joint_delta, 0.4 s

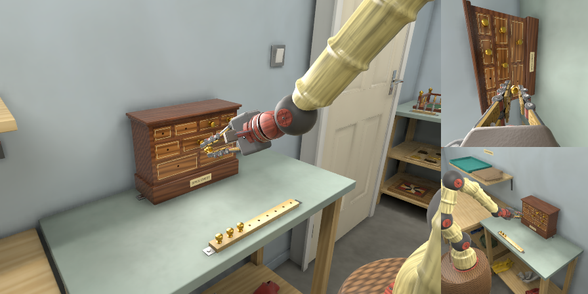R joints -23 -21 39 126 2 -25 90, 538 210 185, 81 32 -49, -46 -17 -87, 15. Torso joints 92. Base. Camera -142 471 462, 86 -36 -35, -39 -92 0

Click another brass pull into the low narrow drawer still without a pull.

R471584627400573135457492 B500500500
